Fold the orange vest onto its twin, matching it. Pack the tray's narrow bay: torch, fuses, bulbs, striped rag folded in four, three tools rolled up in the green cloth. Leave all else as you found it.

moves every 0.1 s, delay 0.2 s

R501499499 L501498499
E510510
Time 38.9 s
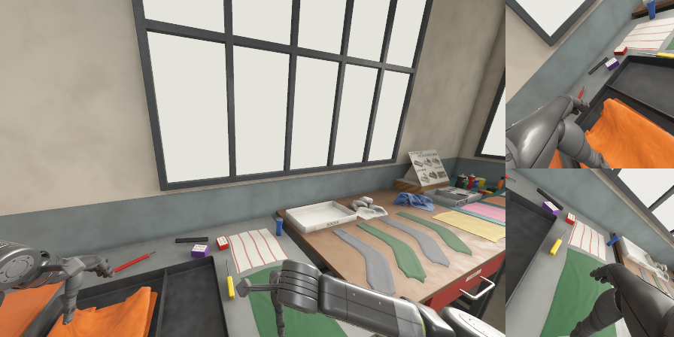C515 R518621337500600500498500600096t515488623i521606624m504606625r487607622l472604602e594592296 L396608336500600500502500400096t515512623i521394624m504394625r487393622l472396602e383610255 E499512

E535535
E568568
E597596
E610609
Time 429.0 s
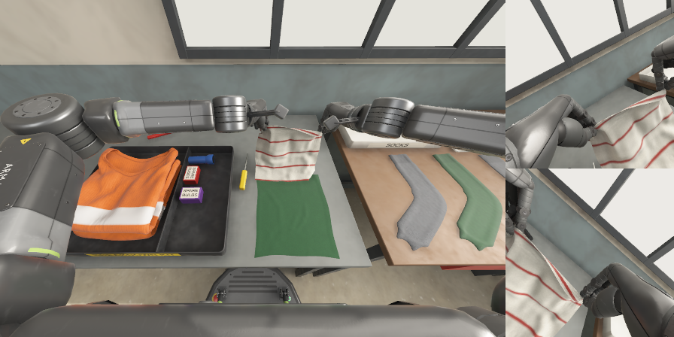C553 R559590365496596529487471595000t515542624i526550626m505542622r490543556l478542551e624536279 L509588365529593524486529405000t515457624i522449626m504453625r487453622l473451609e414547312 E500550

L499499500
hold
hold
hold
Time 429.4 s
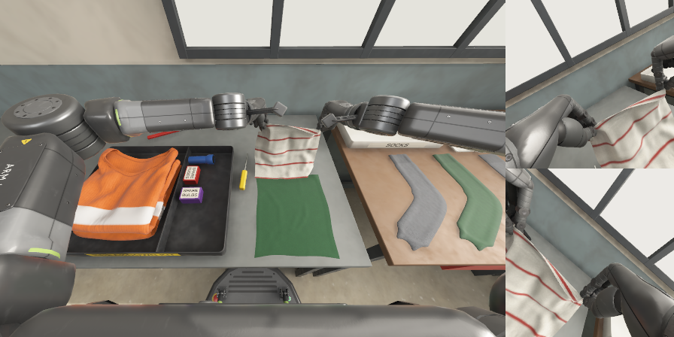C553 R559590367496596529487471595000t515542624i526550626m505542622r490543556l478542551e624536279 L509588367529593524486529405000t515457624i522449626m504453625r487453622l473451609e414547312 E500550

hold
R499499502 L499499501
R499500504 L499500504501500500500
R499502508 L499502508
R499503511 L499504511501499501500
R499505514 L500505514
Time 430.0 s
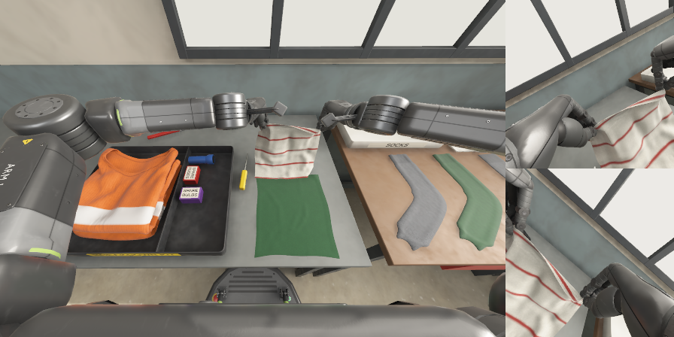C553 R559591368496596529487470595000t515542624i526550626m505542622r490543556l478542551e623536281 L509588368529592525486529405000t515457624i522449626m504453625r487453622l473451609e415548312 E500550

R500506516e492499511 L500505516500500502500
R500506518 L501506518500500502500
R500506518 L500507518
R500508517 L500509517501499501500
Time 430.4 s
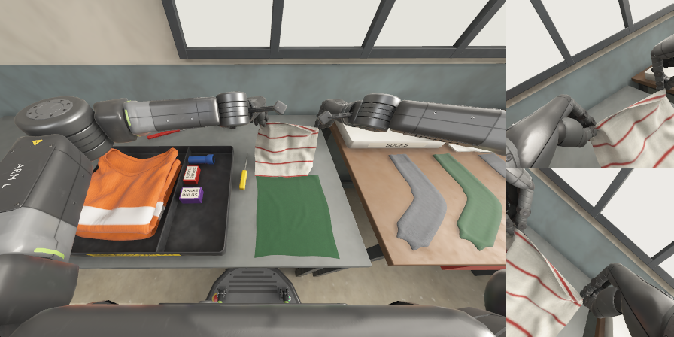C553 R559593374496596529487471595000t515542624i526550626m505542622r490543556l478542551e620536285 L509591374527593525486529405000t515457624i522449626m504453625r487453622l473451609e418548313 E500550

R500508517 L500508517e509502503
R500507517 L500507517
R500508517 L500507517
R500508517 L500508517
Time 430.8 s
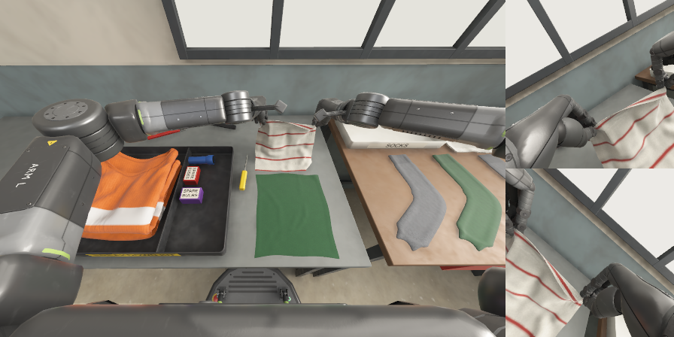C553 R559597381496596529487471595000t515542624i526550626m505542622r490543556l478542551e618537288 L510595381525593525487529405000t515457624i522449626m504453625r487453622l473451609e421550314 E500550

R500508517500500499500 L500509517
R501508517e488500512 L500509517
R501509517 L500509516
R501509516 L500509516
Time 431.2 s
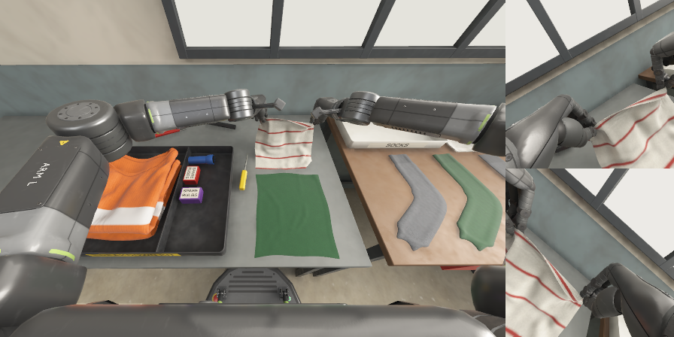C553 R560601389496596529486471595000t515542624i526550626m505542622r490543556l478542551e613539294 L510598389525593525487529405000t515457624i522449626m504453625r487453622l473451609e425552315 E500550

R500510516 L500509516
R500509516 L500510516
R500509516 L500510516
R500511515 L500511516
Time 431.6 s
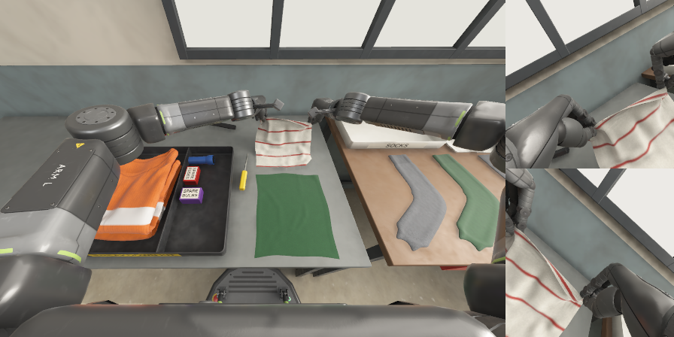C553 R560605395497596529486471595000t515542624i526550626m505542622r490543556l478542551e609540297 L510603395525593525487529405000t515457624i522449626m504453625r487453622l473451609e429555316 E500550

R500512513 L500510514
R500511507499500500500 L500511506499500501500
R500510498497500500500 L499510498497500501500e506501501
R499506489496500499500 L499507489496500501500e500497501
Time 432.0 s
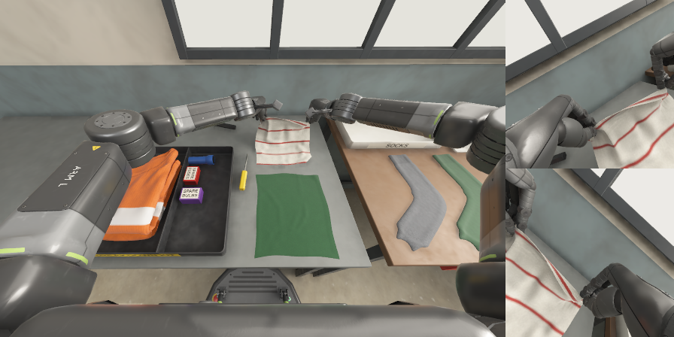C553 R560610402496596528486471595000t515542624i526550626m505542622r490543556l478542551e604544302 L511608402525593525487529405000t515457624i522449626m504453625r487453622l473451609e435558316 E500550

R499504482494500499500e501491499 L499503483494500501500
R499501480493500499500 L499502480493500501500
R499501480493500499500 L499501480493500501500
R499503480493500499500 L499503479493500501500
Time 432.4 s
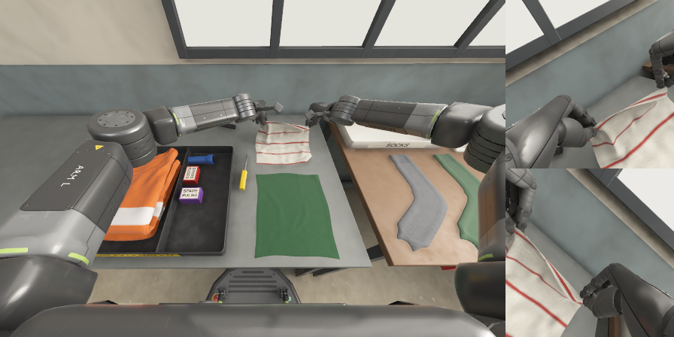C553 R561613397497598522486478597000t515542624i526550626m505542622r490543556l478542551e605541301 L511611397524595519486522404000t515457624i522449626m504453625r487453622l473451609e434556316 E500550

R499504480494500499500 L499504480494500501500
R499506481495500499500 L499506481495500501500
R498508481495500499500 L499508482495500501500
R499510482495500499500 L499510482495500500500
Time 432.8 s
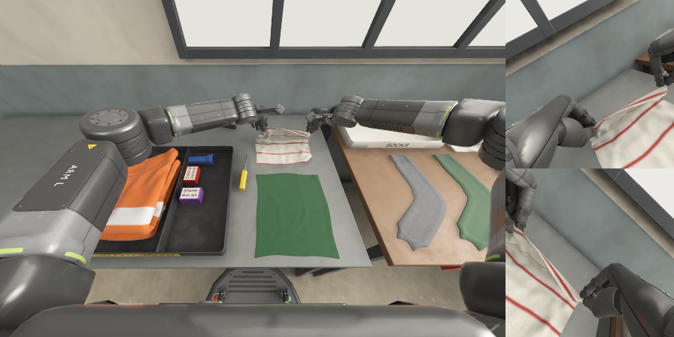C553 R561615391498599514486486598000t515542624i526550626m505542622r490543556l478542551e606540299 L511612391523597511486515402000t515457624i522449626m504453625r487453622l473451609e432556316 E500550

R499511483495500499500 L499511483496500500500
R499511486 L499511486497500500500
R499509488498500500500 L499509489498500501500
R499506491498500500500 L499507491
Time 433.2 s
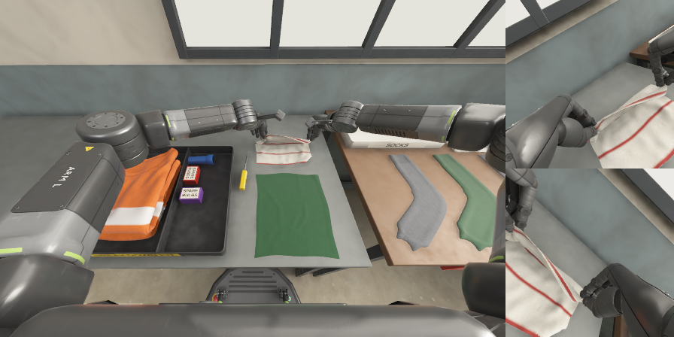C553 R561619383500600507486493599000t515542624i526550626m505542622r490543556l478542551e609540298 L511617383522597505486508401000t515457624i522449626m504453625r487453622l473451609e429558315 E500550

R499504494 L499505493499500500500
R499502496
hold
hold
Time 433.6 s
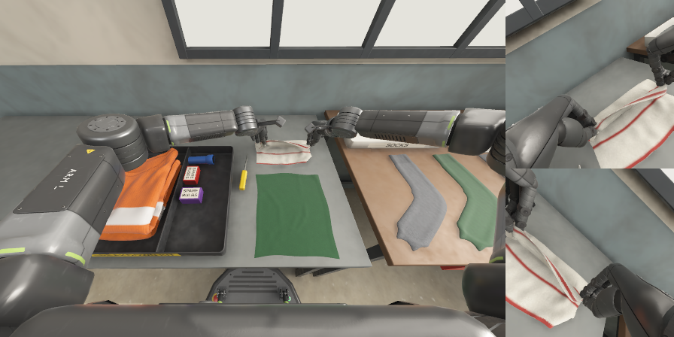C553 R561622380499600505486495599000t515542624i526550626m505542622r490543556l478542551e609541297 L511620380521598503486506401000t515457624i522449626m504453625r487453622l473451609e429559315 E500550

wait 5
R499499499 L500500497500500501500
R499501498 L500501494499500501500
R499503498500501500500 L500503491499500502500e502497501
R498504498e496501504 L499505489499500503500
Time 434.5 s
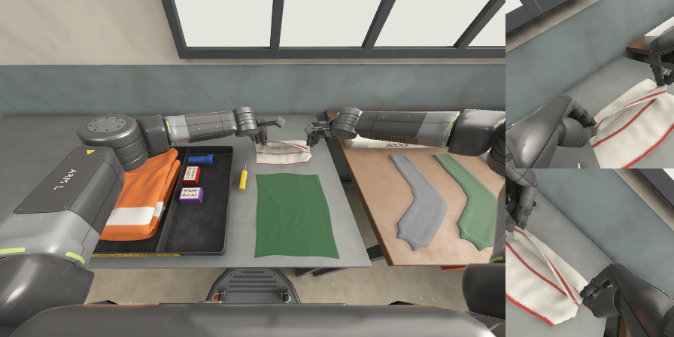C553 R561622380500600505486495599000t515542624i526550626m505542622r490543556l478542551e609541297 L511620380521598503486506401000t515457624i522449626m504453625r487453622l473451609e429559315 E500550

R498504497499502500500 L499506489499500503500
R498504497 L499507489499500503500
R498505497499502500500 L499507489499500503500
R498506497 L500508489499500504500
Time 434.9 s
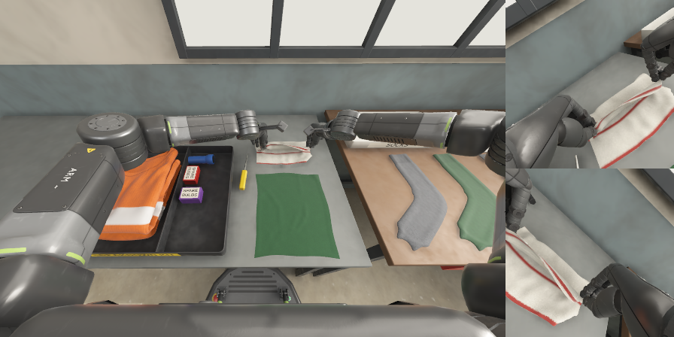C553 R560624379500600504487496599000t515542624i526550626m505542622r490543556l478542551e609541298 L511622376518598501486504401000t515457624i522449626m504453625r487453622l473451609e429558315 E500550

R499506498500502499500 L500508490499500503500
R498506498501503500500 L500509490499500503500
R498506497501503500500 L499509490499500503500
R498507496500503500500 L499509491499500503500
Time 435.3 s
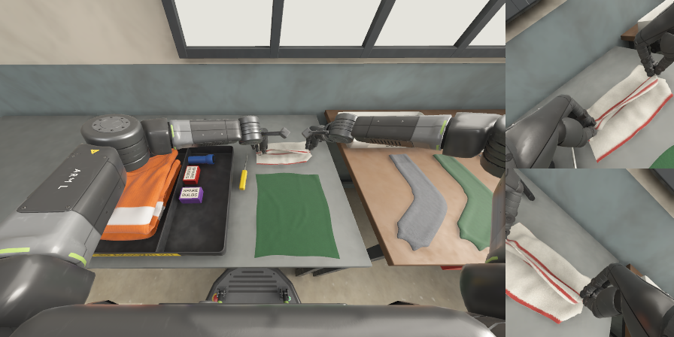C553 R560627378500600504490497599000t515542624i526550626m505542622r490543556l478542551e608544298 L511626372513599500486502401000t515457624i522449626m504453625r487453622l473451609e430560315 E500550

R499506497 L500508493500500503500
R499504498500502500500 L500505495500500502500
L500502497
L499500498
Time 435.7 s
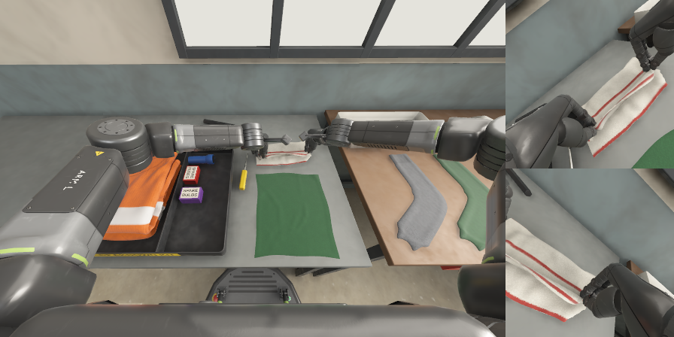C553 R560630377500600504494496600000t515542624i526550626m505542622r490543556l478542551e608545299 L511630369509600499486500401000t515457624i522449626m504453625r487453622l473451609e431561315 E500550

hold
hold
hold
hold
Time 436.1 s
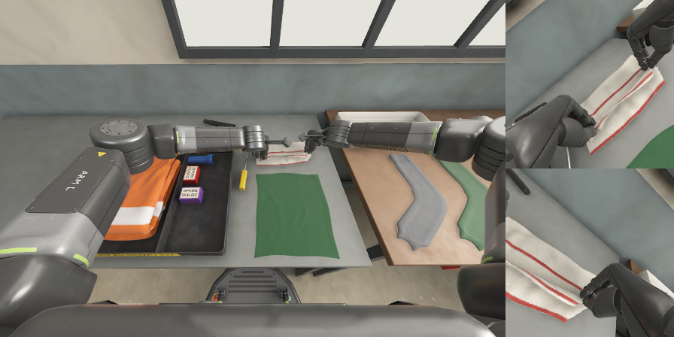C553 R560631377500600504495496600000t515542624i526550626m505542622r490543556l478542551e608546299 L511631368509600499486500401000t515457624i522449626m503453625r487453622l473451609e432562315 E500550

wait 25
R499499499
L499500499
R499500499
L499501499
hold
L499501499
hold
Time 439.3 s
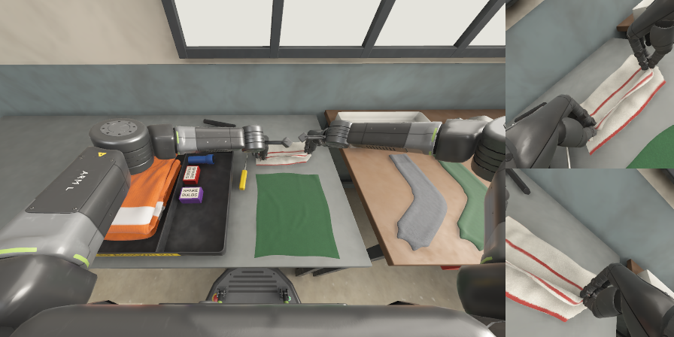C553 R560631377500600504495496600000t515542624i526550626m505542622r490543556l478542551e608546299 L511631368509600499486500401000t515457624i522449626m504453625r487453622l473451609e432562315 E500550

L499500499
R499499499 L499500499
hold
hold
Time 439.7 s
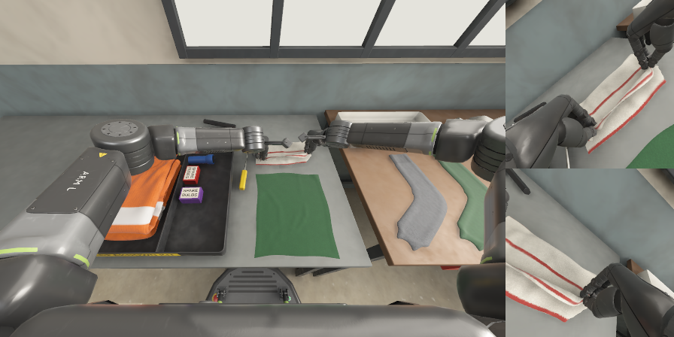C553 R560631377500600504495496600000t515542624i526550626m505542622r490543556l478542551e608546299 L511632368509600499486500401000t515457624i522449626m504453625r487453622l473451609e432562315 E500550

hold
hold
hold
Rt505530484i492482491m499491494 Lt507458473i495527485m502512492r500499500l499499500
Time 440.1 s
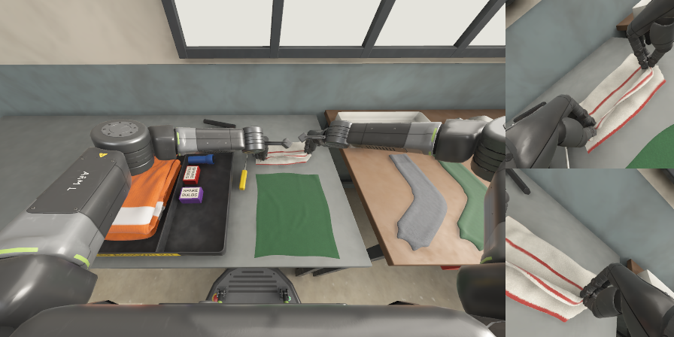C553 R560631377500600504495496600000t515542624i526550626m505542622r490543556l478542551e608546299 L511632368509600499486500401000t515457624i522450626m503453625r487453622l473451609e432562315 E500550

R499499498t503515492i497495497m500503499r500499502l501499502 L499499498t504474485i497514493m501502496r500492501l498494501
R500499497t501491499i499513500m501520503r500498507l501499503 L499499497t501502498i499492500m500488499r499485501l498485501
R500499496t500476501i499523500m501531504r500498505l500499505 L499499497t501519500i500488499m500483500r500483500l500478500
R500499495t499471503i498520499m501526504l500499504 L499499497t502522501i503482499m501483500r501489499l501484499
R499499495t499482502i498515500m500515501r500500502 L499499496m501487501r501491499l502492499
R499498496t500494500i499506500r500500502l500500502 L499499496t500506501i501493501m500494501
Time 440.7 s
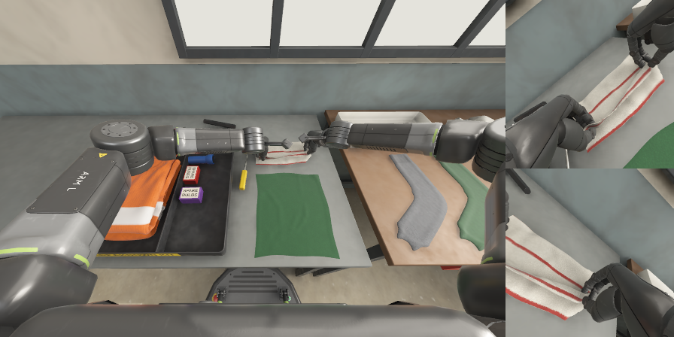C553 R560631377500600504495496600011t516535623i525562626m506560625r490541561l479541554e608546298 L511632368509600499486500401003t515461623i520443625m504442624r487439623l471436610e432562315 E500550

R499498496i500502500r500500502l500500502 L499499497t500500501i500500501
R500498496t500501500r500500502 L499499497
R500499496r500500502 L499499496
R500499496r500500502l501500501 L499500496
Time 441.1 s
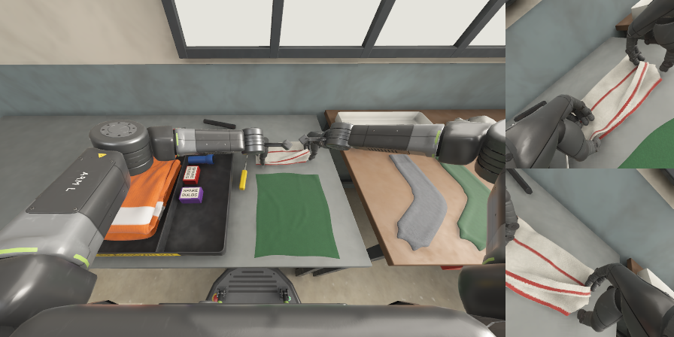C553 R560631375500600504495496600042t515518624i524576625m506575626r490540564l478540558e609546298 L511632367509600499486500401031t515477625i521430626m504430625r488431622l473429609e431563315 E500550

R499499495 L499500497
R499499495l500499501 L499500497
R500500496l500499501 L499500496
R500500496 L499501496
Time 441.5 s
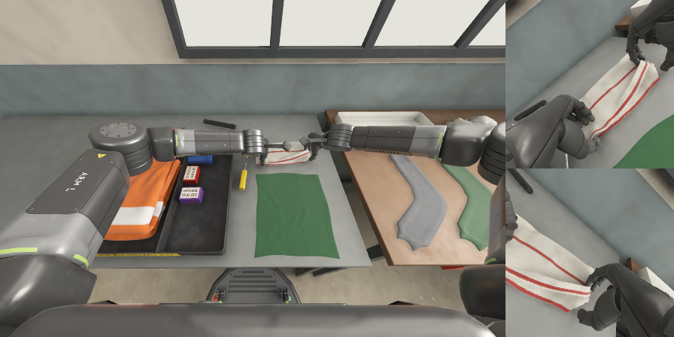C553 R560631374500600504495496600042t515518624i524576625m506575626r490540566l479540559e610546297 L511632366509600499486500401030t515476625i521431626m504430625r488431622l473429609e431563315 E500550

R499500496 L499501497
R499500496 L499500497
R500500496 L499501496
R500500495 L499501496
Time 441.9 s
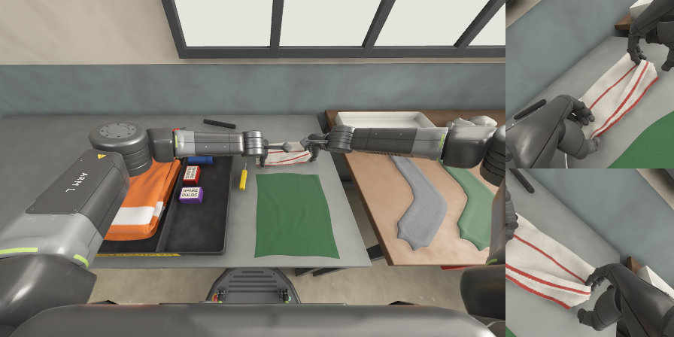C553 R560632372500600504495496600042t515518624i524576625m506575626r490540566l479539560e611547296 L511633365509600499486500401030t515476625i521431626m504430625r488431622l473429609e430563315 E500550

R500499495 L499500496
R499499496 L499500496
R499499498
Lm500501500
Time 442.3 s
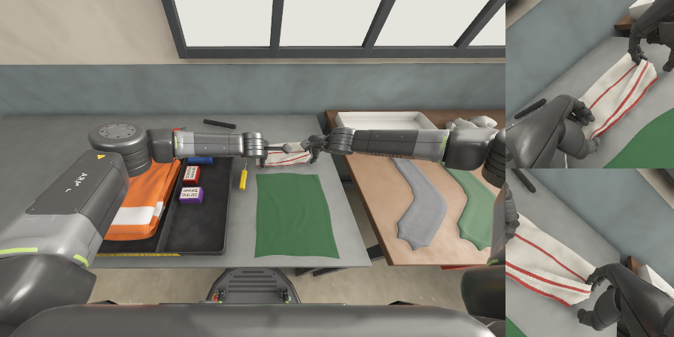C553 R561632371500600504495496600042t515518624i524576625m506575626r490540566l479539560e612547295 L511633364509600499486500401030t515476625i521431626m504430625r488431622l473429609e430563315 E500550

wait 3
Lm500500501
L499501499
Lm500499501
hold
L499502499
hold
Lm500498501
hold
Lm500497501
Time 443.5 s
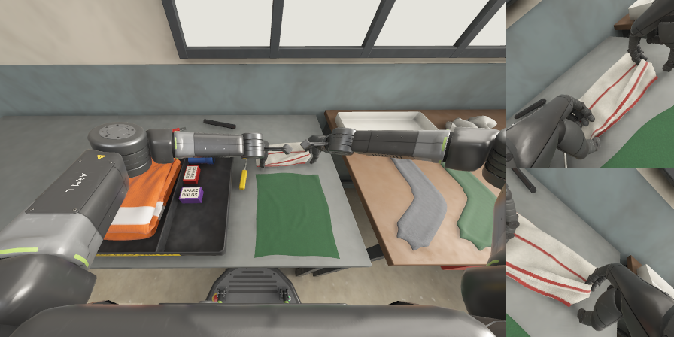C553 R561632371500600504495496600042t515518624i524576625m506575626r490540566l479539560e612547296 L511633364509600499486500401030t515476625i521431626m504432625r488431622l473429609e430564315 E500550

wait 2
R499496499500499500500
R500493500500498500500 Lm500497502
R500489501500496500500 Li500499499
R500487501500495500500 Lm500496502
R500486501500494500500
R500486501500494500500
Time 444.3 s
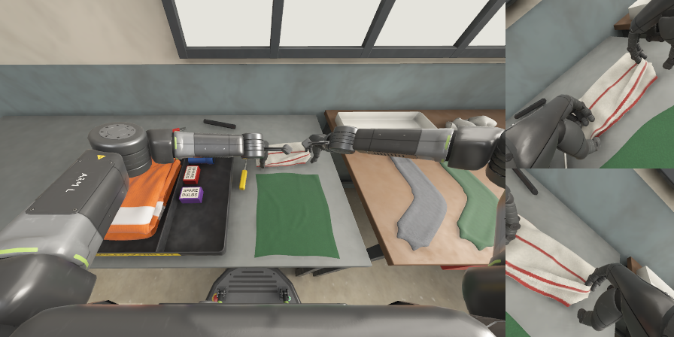C553 R561630371500600504491496600042t515518624i524576625m506575626r490540566l479539560e613545295 L511633364509600499486500401030t515476625i521431625m504432625r488431622l473429609e430564315 E500550

R500487501500495499500 Li500500501
R500491500500497499500
Li500501500
R499498499 Lm500495502
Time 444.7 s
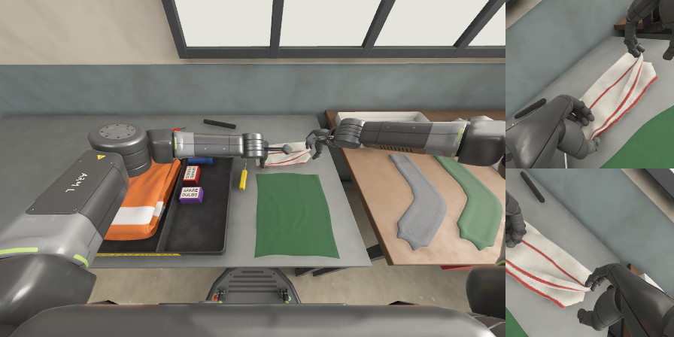C553 R561625372500600504484496599042t515518624i524576625m506575626r490540566l479539560e613543294 L511633364509600499486500401030t515476625i521430625m504431625r488431622l473429609e430564315 E500550

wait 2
R499498500500498500500t500505500i500495500m500495500
R499497500500495500500
R499497500499492500500t500505500i500495500m500494500
R499497499499489500500t500504500i500495500m500494500e502500498 Lm500495502
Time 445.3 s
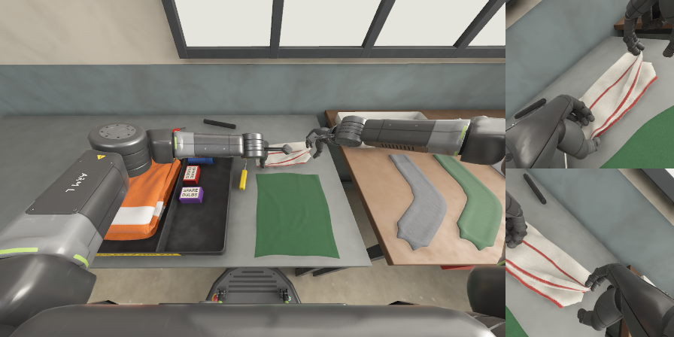C553 R561624372500600504481496598037t515521625i524573625m506572626r490540566l479539560e613542294 L511633364509600499486500401030t515476625i521431625m504431625r488431622l473429609e430564315 E500550

R498497499499486500500t500504500i500495500m500494500
R497498498499484500500t500504500i500495500m500494500e503504497 Lm500494502
R495497499499483500500t500505500i500495500m500494500e501507500
R494498499499483500500t500505500i500495500m500494500e500508501
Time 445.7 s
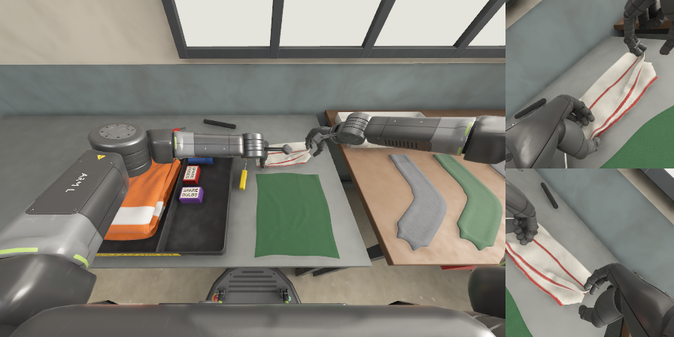C553 R561624372499600502466498594025t515526625i524567625m506565626r490540566l479539560e614542293 L511633364509600499486500401030t515476625i521431625m504431625r488431622l473429609e430563315 E500550

R493498499499483499500t500505500i500495500m500494500
R492497499500482499500t500505500i500495500m500494500 Lm499495503
R492498498500482500500t499505500i500495500m500494500
R492499498500482500500t499505500i500495500m500494500
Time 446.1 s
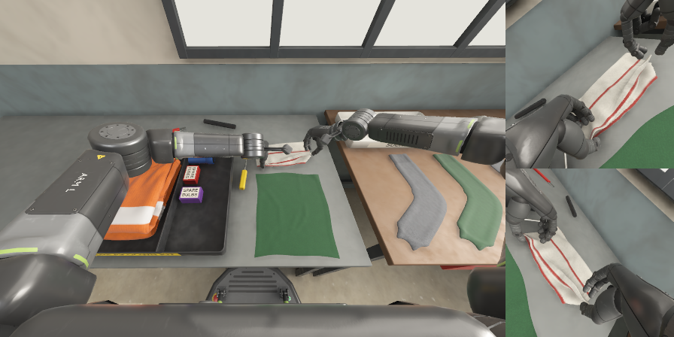C553 R559623372499600500448499585013t516531625i524561625m506558626r490540566l479539560e614544293 L511633364509600499486500401030t515476625i521431625m504430625r488431622l473429609e430563315 E500550

R491499498500482500500t500505500i500494500
R490499498500482500500t500505500i500494500 Lm500496502
R489500498500483500500t500506500
R488500498500483500500t500506498i499497498m500498498
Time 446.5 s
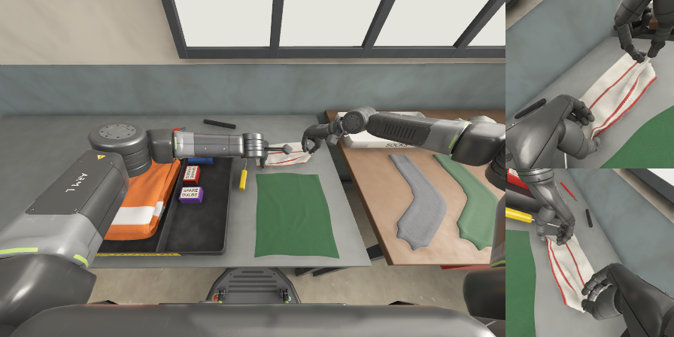C553 R555623371499600500426500568000t515538625i524554626m506551626r490540566l479539560e613550295 L511633364509600499486501401030t515476625i521431625m504430626r488431622l473429609e430564315 E500550

R485500497500482500500t501514494i498493497m499493496r500500498l500500498 L499501499
R483500497500482500500t502518492i498491496m499491495r500500497l501500497
R481501497500483499500t501509497i499495499m500496498r500500497l501501497e486505511 L499502499m500496501
R480502497500483499500t500502500i499499500m501499500r500500497l501501497e484505512
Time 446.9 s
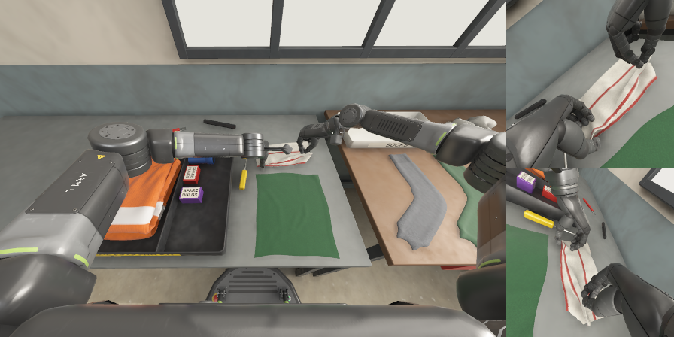C553 R551623371499600500414500551000t515542624i524550625m506550625r490540566l478539559e611553297 L511633364509600499486501401030t515476625i521431625m504430626r488431622l473429609e430563315 E500550

R479502497500483500500r500500497e483506513
R478503497500483500500l500500498
R477505497500483500500t500503499r500501499
R476506498500484500500l500501500
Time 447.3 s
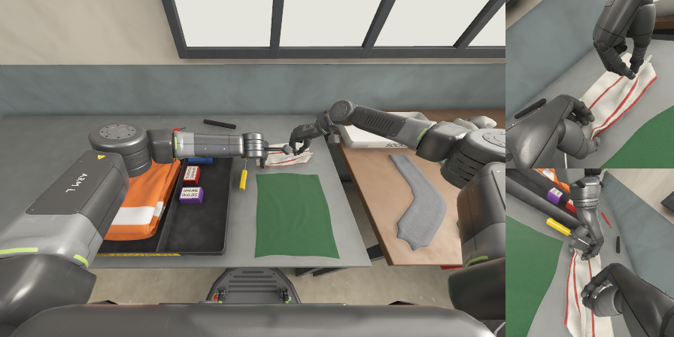C553 R544624370500600499404500529000t515542624i524550625m507550626r490540561l479540555e605556301 L511633364509600499486500401030t515476625i521431625m504430625r488431622l473429609e430564315 E500550

R479509498500487500500r500501501l500500501
R483510499501490500500 Lm499497502
R487509498500493500500
R490506499500495500500
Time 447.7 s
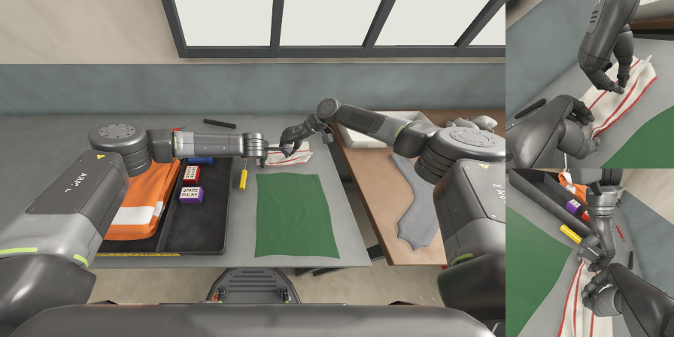C553 R534628369500600499400500506000t515542624i524551625m507550626r490541561l479540555e595560307 L511633363509600499486500401030t515476625i521431625m504430625r488431622l473429609e430563315 E500550

R495503499m499499499
Lm500497501
hold
Rt501504499m500498499
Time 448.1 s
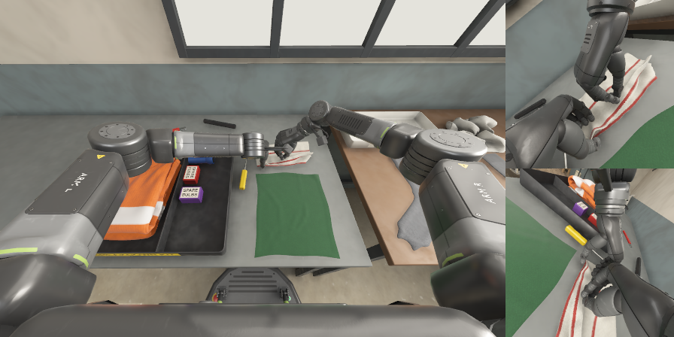C553 R531630369500600499400500500000t515542624i524551625m506550625r490541561l479540555e592562308 L511633363509600499486501401030t515476625i521431625m504430626r488431622l473429609e430563315 E500550

hold
R500500500r500500499
R501501500
R502503500 Lm500498501
R505503500501500500500t501509496i499495498m500492497
R507503500t502521490i497489495m499487494l500500499
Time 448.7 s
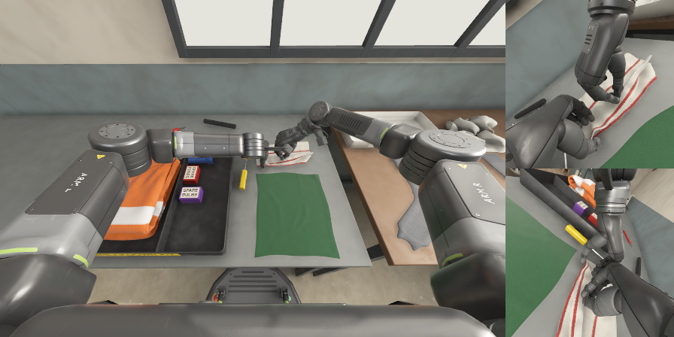C553 R532631369500600499400500500000t515542624i524551625m506550625r490541561l479540555e592562308 L511633363509600499486500401030t515476625i521431625m504430625r488431622l473429609e430563315 E500550

R509502500t504532482i495484492m498482490r499501498l500501498 L499502499
R509500500r500501497
R509499500l501501498
R509499500t503526485r500501498l500501498e502497499
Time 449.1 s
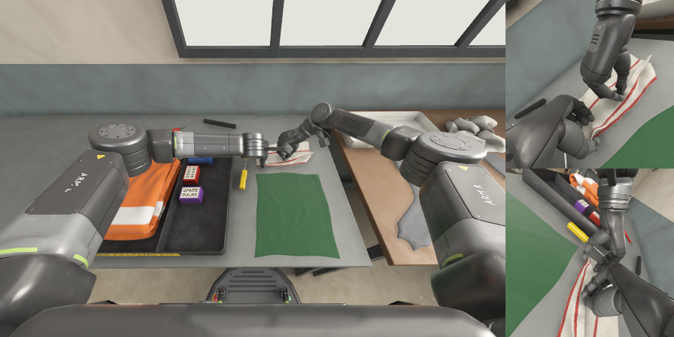C553 R535632369500600500400500500000t516546622i525549625m505545624r490542559l478541554e594563307 L511633363509600499486501401030t515476625i521431625m504430625r488431622l473429609e430563315 E500550

R510500499t503520488i494488494m499493495r499501498l500501498
R510499499 Lm500498502
R509499499m499494496
R509499500i497486493
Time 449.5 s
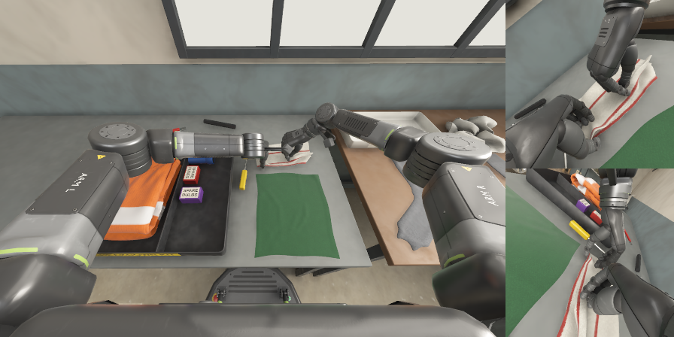C553 R538632370500600500400500500000t515554619i524547624m505539620r490543557l478542552e595563306 L511633363509600499486501401030t515476625i521431625m504430625r488431622l473429609e430563315 E500550

R509499500
R509499499i497486493
R507499499
R504499499
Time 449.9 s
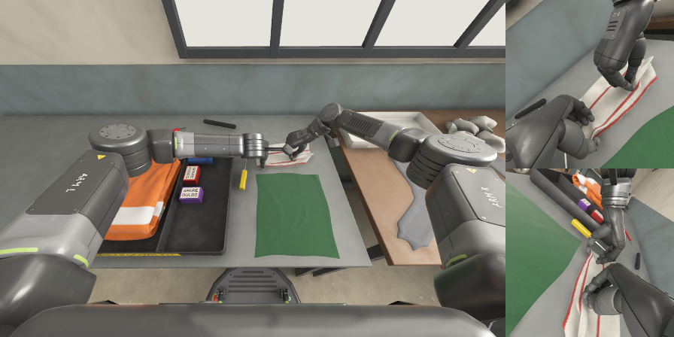C553 R542633370500600500400500500000t514554619i522548624m505538619r489543556l478542551e596563306 L511633364509600499486501401030t515476625i521431625m504431626r488431622l473429609e430564315 E500550

hold
Ri495488494
hold
Lm500497501
hold
Ri494490495
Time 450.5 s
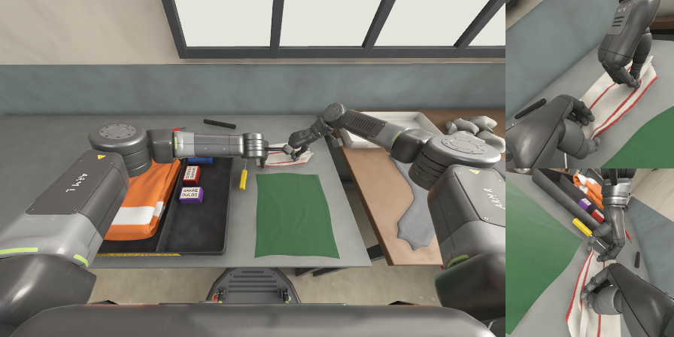C553 R544633370500600500400500500000t516555619i525546623m505539620r489543556l478542551e597563305 L511633364509600499486501401030t515476625i521431625m504431625r488431622l473429609e430564315 E500550

hold
hold
hold
hold
Lm500498501
hold
hold
L499502499
hold
hold
hold
hold
hold
hold
hold
Lm500497502
hold
hold
hold
hold
hold
hold
Lm499497502
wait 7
Lm500497501
hold
hold
hold
Lm500497502
hold
hold
R501499499497501500500
R503499499494501499500
R504500498492500499500
R504500498493500500500
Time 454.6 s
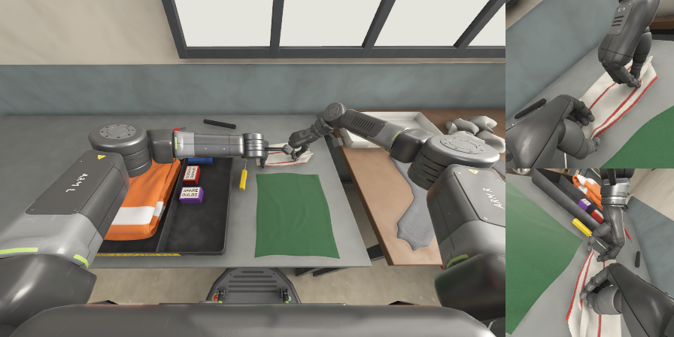C553 R545633369500600498400500500000t516555619i525546624m505539620r489543556l478542551e597563305 L511633364509600499486501401030t515476625i521431625m504431625r488431622l473429609e430564315 E500550

R505500498494500500500
R507499499495500500500
R507498499496500500500
R508499499
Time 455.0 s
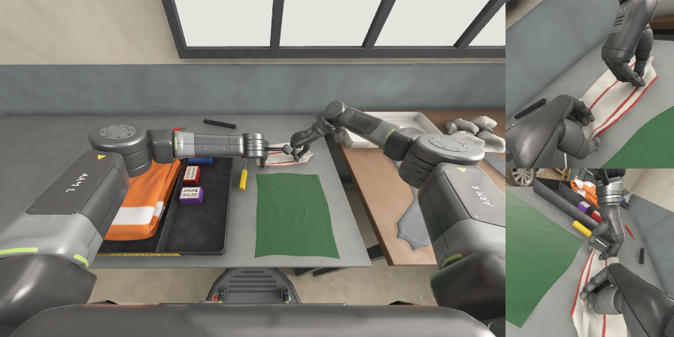C553 R547633369500599488400500500000t516555619i525546624m505539620r489543556l478542551e593564307 L511633364509600499486501401030t515476625i521431625m504431625r488431622l473429609e430564315 E500550

R508499500
R509499500
R508499501 Lm500496501
R508499501
